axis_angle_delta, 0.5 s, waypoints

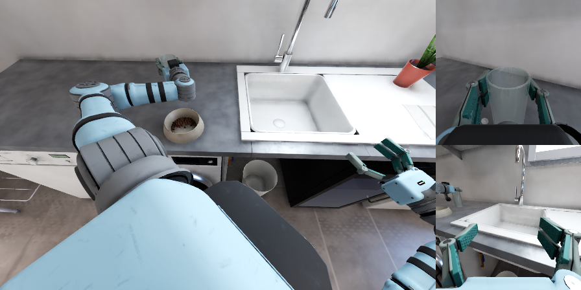R 539 -72 1005, 40 91 -5, 91 -41 0, 110. L 349 644 1045, 31 95 -11, 95 -31 0, 64. Camera 69 52 1375, 38 40 -83, 73 -68 0

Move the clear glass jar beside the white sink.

right position: 0.0 0.0 0.0
left position: 1.8 -1.2 1.3; rotation: 0.80 -0.34 0.49 0.3; gripper: 5.4
